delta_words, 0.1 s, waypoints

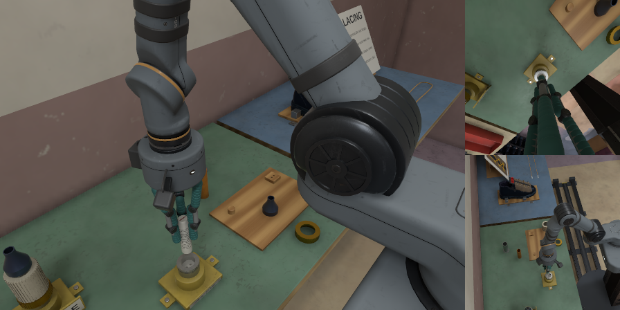R -101 481 431, 0 100 0, 74 0 67, 20. Camera 620, -1 58 81, 100 2 0

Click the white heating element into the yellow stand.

R right 0 ccw 1 close 8
